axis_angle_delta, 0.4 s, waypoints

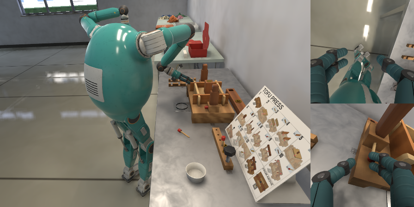R 417 -196 834, 51 -69 -51, -55 -72 42, 25, tips 0 -22 145, 12 20 147, -12 21 147. L 310 330 1068, 1 0 -100, 71 -70 0, 56, tips 0 37 146, 12 -36 147, -12 -36 146. Base. Camera -663 -904 1418, 61 61 -51, 68 -73 -5

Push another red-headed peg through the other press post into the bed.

right position: 1.5 -1.7 0.2; rotation: -0.45 -0.73 0.52 0.4; gripper: 2.5; thumb: 0.0 0.0 0.0; index: 0.0 0.0 0.0; middle: 0.0 0.1 0.0
left position: 0.0 0.0 0.0; gripper: 5.6; thumb: 0.0 0.1 0.0; index: 0.0 0.0 0.0; middle: 0.0 0.0 0.0
base: 0.0 0.0 0.0
